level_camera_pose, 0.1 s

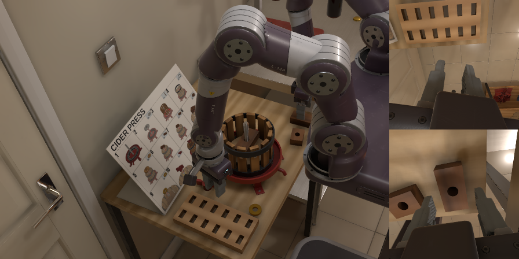R 253 1158 1166, 0 100 0, 46 0 89, 58. L -62 966 712, 0 100 0, 70 0 -72, 28. Base. Camera 1219, -9 72 69, 99 12 0
R563790541500600500546500589058 L484741428500600500570500428028 B500500500

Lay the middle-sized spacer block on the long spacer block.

R563792541
